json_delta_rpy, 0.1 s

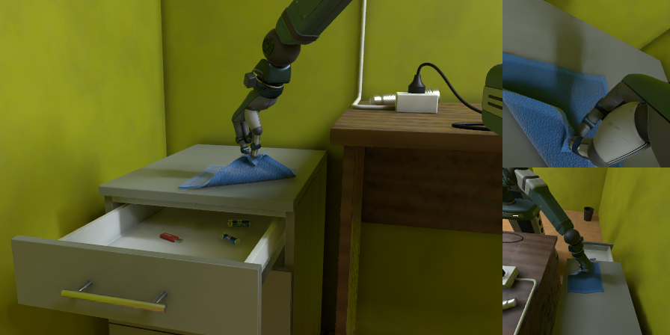R 449 590 172, -10 -14 -98, 56 81 -17, 0, tips 16 38 123, 17 55 124, 7 45 63. Camera -507 321 361, 94 26 -22, 27 -96 0

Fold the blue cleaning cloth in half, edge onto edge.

{"arm": {"position": {"x": 13.9, "y": 3.1, "z": -0.7}, "rotation": {"roll": 0.5, "pitch": -0.6, "yaw": -0.6}}}
